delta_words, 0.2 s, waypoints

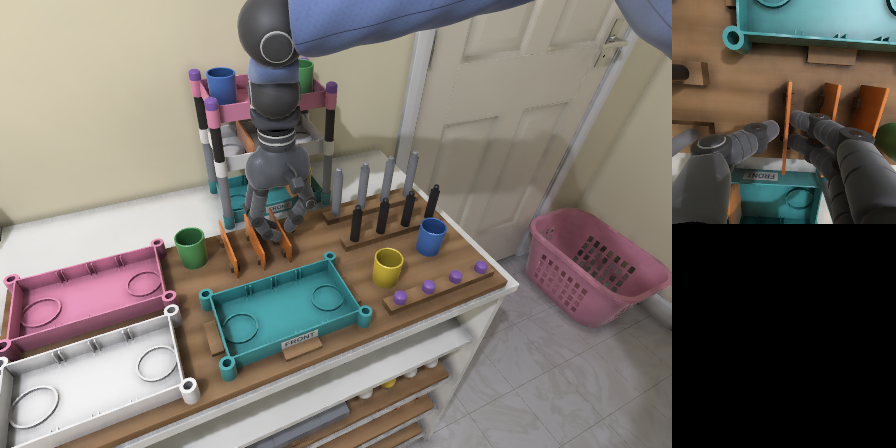R -75 513 578, 1 100 0, -90 1 -44, 10, tips 0 -17 176, 15 16 178, -15 16 178. Base. Camera 577, 4 66 75, 100 -6 0

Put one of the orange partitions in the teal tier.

R right 0 close 2t500503500i500498500m500498500 B500500500
